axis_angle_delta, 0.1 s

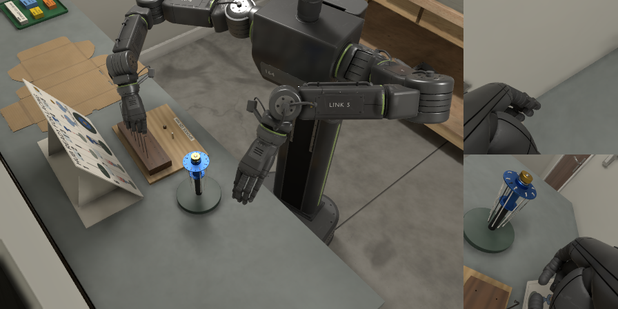R 472 -284 176, 0 1 -100, 56 83 0, 5, tips 15 27 90, 15 52 92, 5 36 62, -8 34 55, -18 33 50. L 546 159 347, 0 0 -100, -100 0 0, 81, tips 13 10 103, 18 -89 104, 3 -90 105, -11 -90 102, -24 -88 86. Base. Camera 1061 493 1155, -52 -39 -76, -60 80 0

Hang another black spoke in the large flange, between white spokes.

right position: -0.1 0.0 -1.2; rotation: -0.42 -0.78 -0.46 0.1; gripper: 0.5; thumb: 0.0 0.0 0.0; index: 0.0 -0.1 0.0; middle: 0.0 0.0 0.0; ring: 0.0 0.0 0.0; little: 0.0 0.0 -0.1
left position: 0.0 0.0 0.0
base: 0.0 0.0 0.0
